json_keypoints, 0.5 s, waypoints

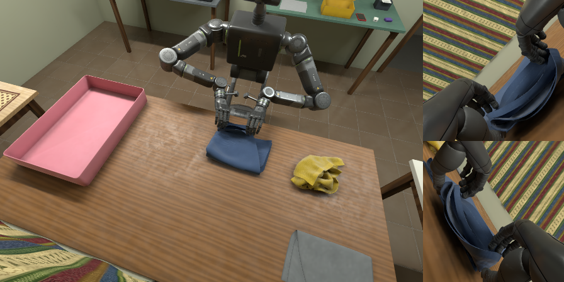R 519 -46 40, 64 0 -77, 65 52 55, 32, tips 15 24 124, 21 70 125, 4 70 125, -12 70 122, -28 71 109. L 516 105 40, 64 1 -77, -75 20 -62, 32, tips 15 -23 124, 21 -70 125, 4 -70 125, -12 -69 121, -28 -71 109. Base. Camera 1190 89 870, -55 -15 -82, -30 96 2
{"right": {"points": [442.0, -46.5, 131.8, 502.3, -59.5, 25.7, 536.0, -32.7, 54.1], "thumb": [14.9, 23.6, 124.1], "index": [21.0, 70.3, 125.4], "middle": [4.0, 69.9, 125.2], "ring": [-12.4, 69.8, 121.8], "little": [-27.7, 71.3, 109.3]}, "left": {"points": [439.1, 103.9, 132.0, 496.1, 109.9, 23.4, 535.3, 99.3, 55.8], "thumb": [14.9, -22.9, 124.2], "index": [20.8, -69.9, 124.7], "middle": [4.0, -69.8, 124.9], "ring": [-12.3, -69.4, 121.3], "little": [-27.6, -71.4, 109.2]}, "base": [0.0, 0.0, 0.000]}

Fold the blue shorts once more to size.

{"right": {"points": [441.9, -46.3, 131.9, 502.5, -59.2, 26.0, 535.6, -32.7, 53.9], "thumb": [15.0, 24.0, 124.0], "index": [21.0, 69.0, 125.4], "middle": [3.6, 70.5, 125.2], "ring": [-12.5, 69.9, 122.0], "little": [-27.1, 71.6, 109.6]}, "left": {"points": [439.0, 103.8, 132.0, 504.9, 107.4, 30.8, 526.3, 101.6, 48.5], "thumb": [15.8, -40.2, 121.0], "index": [20.7, -64.8, 124.3], "middle": [3.8, -66.6, 123.9], "ring": [-12.2, -64.9, 121.3], "little": [-27.8, -66.9, 109.3]}}
